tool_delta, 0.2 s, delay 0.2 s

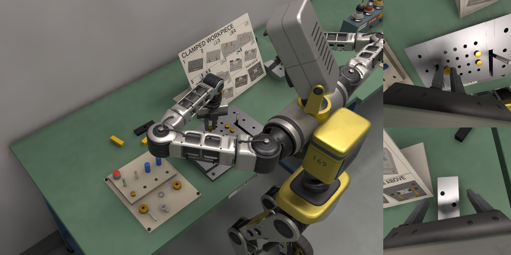R 398 1130 1442, -35 87 36, 72 0 69, 93. L 75 1081 1001, 0 100 -1, 98 0 19, 17. Base. Camera 1185, 0 74 68, 100 -1 0

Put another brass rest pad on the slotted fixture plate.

R500500500 L501502533500501500483 B500500500
